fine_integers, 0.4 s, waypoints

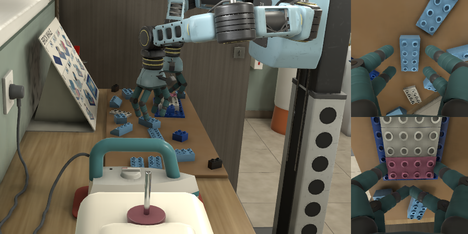R 382 -104 37, 3 1 -100, 100 -5 3, 56, tips 18 -34 130, 19 38 131, -19 5 124, -19 -6 124. L 461 155 52, 0 0 -100, 80 59 0, 43, tips 19 30 131, 19 -30 131, -19 -29 131, -19 30 131. Base. Camera 583 1559 506, -13 -94 -31, -99 12 6
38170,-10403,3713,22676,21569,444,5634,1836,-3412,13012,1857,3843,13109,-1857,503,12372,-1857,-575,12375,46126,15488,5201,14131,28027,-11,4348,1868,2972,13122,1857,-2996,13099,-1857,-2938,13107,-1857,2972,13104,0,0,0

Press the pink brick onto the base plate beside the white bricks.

38187,-10415,2449,22662,21571,348,4189,1849,-233,12056,1857,-991,11213,-1857,-829,11603,-1857,713,11535,46195,15500,3090,14067,28018,-31,4358,1869,2962,13134,1857,-3034,13104,-1857,-2975,13112,-1857,3009,13109,6,-8,2
